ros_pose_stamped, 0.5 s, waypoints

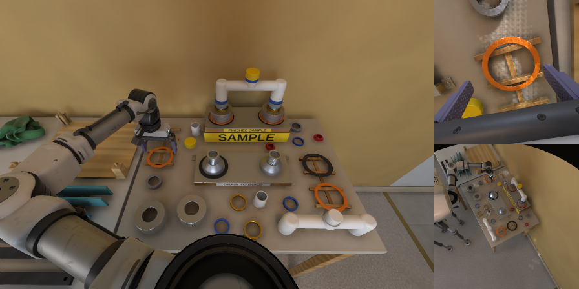R 687 286 862, 0 0 -100, -5 100 0, 110. Base. Camera 248 9 1420, 66 8 -75, 11 -99 0
pose: {position: {x: 0.6873, y: 0.2856, z: 0.8618}, orientation: {x: 0.025, y: -1.000, z: 0.000, w: 0.001}}
gripper: {position: 0.1100}
base: {forward: 0.0000, left: 0.0000, turn_left: 0.000}

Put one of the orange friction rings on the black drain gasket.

pose: {position: {x: 0.6853, y: 0.2943, z: 0.8222}, orientation: {x: 0.025, y: -1.000, z: 0.000, w: 0.001}}
base: {forward: -0.0002, left: 0.0001, turn_left: 0.000}
